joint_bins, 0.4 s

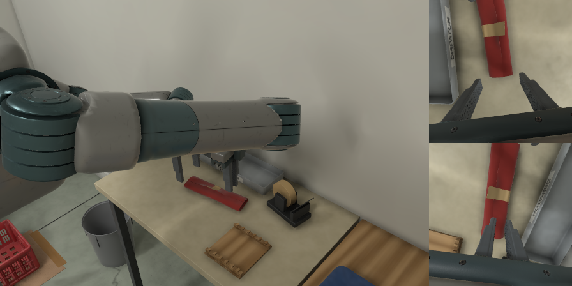R joints 72 15 -109 79 76 -64 -33, 607 -52 57, 0 0 -100, 98 21 0, 19. L joints 40 21 -60 91 -136 95 157, 563 105 57, 0 0 -100, -98 -21 0, 80. Torso joints 896. Base. Camera -64 -753 916, 54 61 -58, 72 -69 -6

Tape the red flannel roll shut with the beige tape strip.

121 108 126 111 126 131 133 0 127 129 128 130 128 129 129 159 128 128 128 128
